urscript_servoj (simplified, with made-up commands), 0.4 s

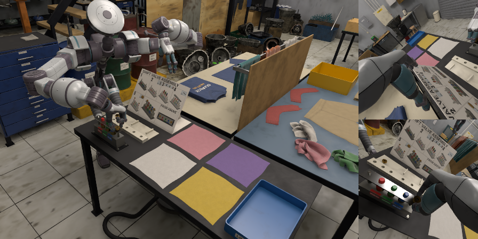R joints 125 43 -83 74 123 -86 -75, 814 -209 136, 0 0 -100, -29 96 0, 15, tips 24 34 153, 23 82 155, 9 56 88. L joints 138 57 -68 125 79 -98 64, 637 193 344, 0 0 -100, -100 0 0, 119, tips 22 14 152, 30 -130 154, 6 -130 154. Torso joints 287. Base. Camera 1962 -605 941, -69 48 -53, 54 84 5
right: servoj([2.1795, 0.7449, -1.4459, 1.2915, 2.1509, -1.5065, -1.3084])
right: rq_move(224)
right: set_thumb([0.024, 0.034, 0.153])
right: set_index([0.023, 0.082, 0.155])
right: set_middle([0.009, 0.056, 0.088])
left: servoj([2.4044, 0.9909, -1.1842, 2.1741, 1.3847, -1.7141, 1.1238])
left: rq_move(0)
left: set_thumb([0.022, 0.014, 0.152])
left: set_index([0.030, -0.130, 0.154])
left: set_middle([0.006, -0.130, 0.154])
set_torso([0.287])
set_base([0.000, 0.000, 0.0000])

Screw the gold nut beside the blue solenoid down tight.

right: rq_move(248)
right: set_thumb([0.002, 0.043, 0.154])
right: set_index([0.043, 0.074, 0.156])
